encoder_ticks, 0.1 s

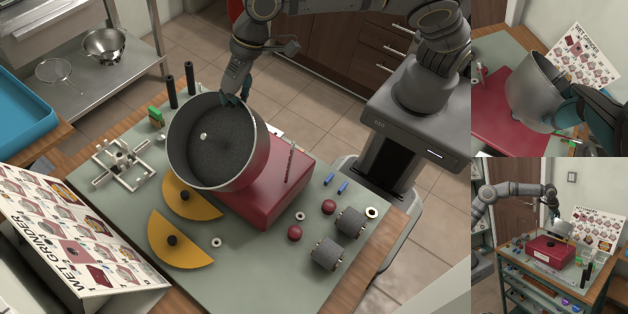R joints 10 37 -40 62 35 71 -39, 517 -256 260, -27 2 -96, 95 -13 -27, 0, tips 11 32 105, 17 41 105, 3 45 105. Torso joints 533. Base. Camera 950 93 828, -45 -38 -81, -65 76 0
2157,2468,1593,2749,2447,2857,1602,0,11,32,105,17,41,105,3,45,105,533,0,0,2048

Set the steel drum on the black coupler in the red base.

2148,2458,1596,2784,2450,2829,1593,0,22,74,75,16,15,89,5,31,97,533,0,0,2048
